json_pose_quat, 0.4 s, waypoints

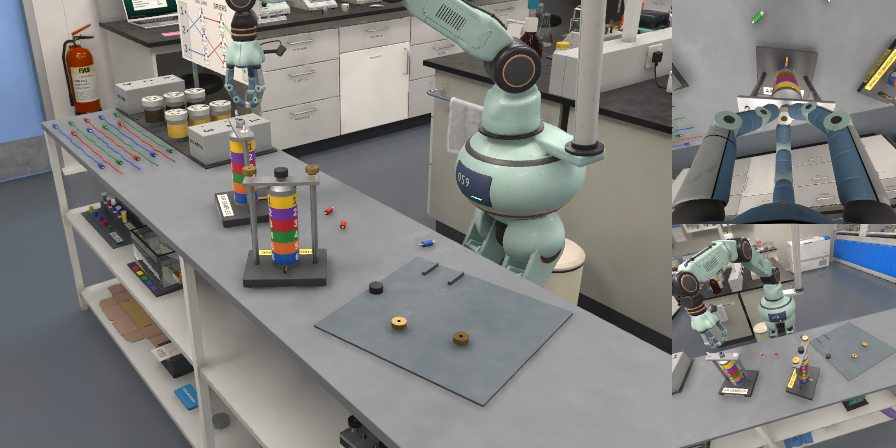R 598 -233 292, 0 0 -100, 59 81 1, 14, tips 0 -15 147, 13 7 146, -14 7 146. Base. Camera 1161 1389 783, -40 -81 -44, -89 45 -2
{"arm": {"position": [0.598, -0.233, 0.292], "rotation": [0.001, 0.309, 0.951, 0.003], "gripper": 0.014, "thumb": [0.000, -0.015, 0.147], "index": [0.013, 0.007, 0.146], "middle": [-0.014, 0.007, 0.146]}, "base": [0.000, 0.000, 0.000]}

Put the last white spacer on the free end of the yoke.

{"arm": {"position": [0.611, -0.292, 0.290], "rotation": [0.004, 0.248, 0.969, -0.003], "gripper": 0.000, "thumb": [0.000, -0.011, 0.144], "index": [0.008, 0.004, 0.144], "middle": [-0.007, 0.004, 0.143]}}
